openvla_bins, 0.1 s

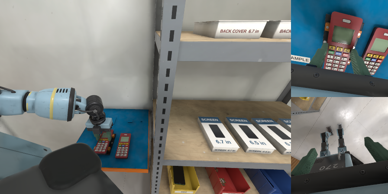R 224 182 69, 0 86 52, 78 32 -54, 110. L -218 213 610, 1 85 52, 100 2 -4, 52. Base. Head 39 32. Camera 548, 0 -85 -52

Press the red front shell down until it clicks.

128 128 128 128 128 128 255 128 129 129 128 128 128 121 128 128 128 128 128
